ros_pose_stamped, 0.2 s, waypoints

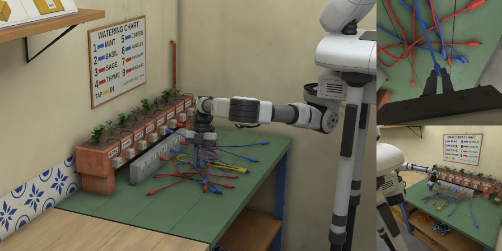R 657 117 91, -6 32 -95, -99 -17 0, 13. Base. Camera -127 1947 928, 39 -86 -33, -91 -41 1
pose: {position: {x: 0.6573, y: 0.1167, z: 0.0912}, orientation: {x: -0.754, y: 0.636, z: 0.127, w: 0.104}}
gripper: {position: 0.0127}
base: {forward: 0.0000, left: 0.0000, turn_left: 0.000}

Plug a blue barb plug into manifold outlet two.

pose: {position: {x: 0.6667, y: 0.0778, z: 0.1449}, orientation: {x: -0.738, y: 0.667, z: 0.082, w: 0.066}}
gripper: {position: 0.0003}
